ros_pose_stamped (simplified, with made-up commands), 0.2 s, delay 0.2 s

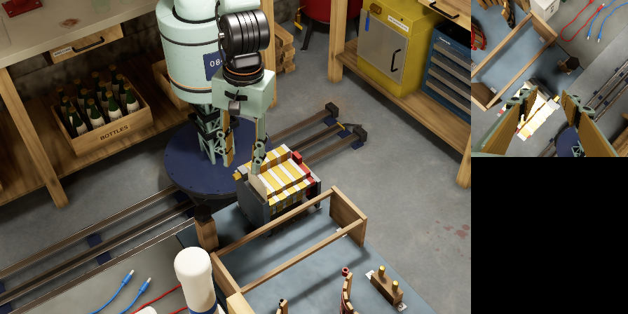R 775 -287 255, 4 -13 -99, -81 -58 4, 58. Base. Camera 1597 -715 1227, -62 31 -72, 52 85 -8
pose: {position: {x: 0.7752, y: -0.2872, z: 0.2550}, orientation: {x: 0.888, y: -0.455, z: 0.048, w: 0.046}}
gripper: {position: 0.0584}
base: {forward: 0.0000, left: 0.0000, turn_left: 0.000}

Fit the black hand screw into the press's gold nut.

pose: {position: {x: 0.7754, y: -0.3891, z: 0.2304}, orientation: {x: 0.955, y: -0.295, z: 0.012, w: 0.013}}
base: {forward: 0.0000, left: -0.0002, turn_left: 0.000}
